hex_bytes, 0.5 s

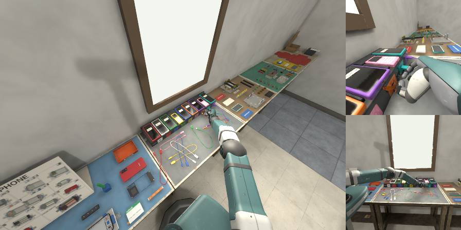R 300 791 697, -44 66 61, 81 -2 59, 0, tips 18 36 107, 19 58 108, 7 44 75. Base. Head 52 50. Camera 825, 0 77 64, 100 0 0

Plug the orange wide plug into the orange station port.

7D87FE86F800800800FFF800800800800800800800800800800800800800800
